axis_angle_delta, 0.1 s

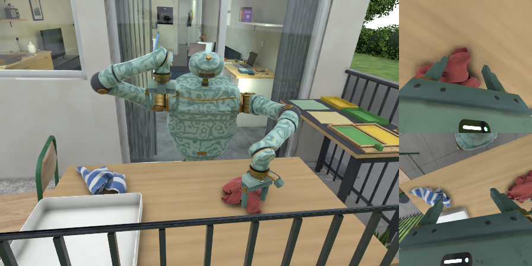R 364 -193 1097, 0 0 -100, 0 100 0, 110. L 643 169 837, 0 0 -100, 43 -90 0, 81. Base. Camera 1360 -95 1461, -90 6 -43, 4 100 4

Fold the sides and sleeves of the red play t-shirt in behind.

right position: 0.0 0.0 0.0
left position: 0.1 0.0 -0.4
base: 0.0 0.0 0.0
